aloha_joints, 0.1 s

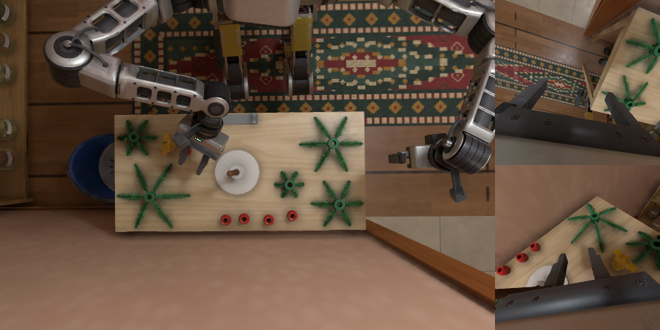R joints 128 41 -117 127 -112 93 115, 454 -223 897, 62 -41 -67, -55 -83 0, 40. L joints 110 53 -90 83 -79 107 -148, 476 318 922, 0 0 -100, 0 -100 0, 110. Torso joints 220. Camera 478 -62 1836, -1 -2 -100, 7 100 -3
[1.928, 0.921, -1.578, 1.454, -1.382, 1.869, -2.581, 1.00, 2.226, 0.718, -2.039, 2.223, -1.952, 1.627, 2.009, 0.36, 0.220]

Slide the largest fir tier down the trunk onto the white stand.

[1.928, 0.921, -1.578, 1.453, -1.383, 1.869, -2.582, 1.00, 2.206, 0.849, -2.085, 2.170, -2.053, 1.557, 1.865, 0.36, 0.221]
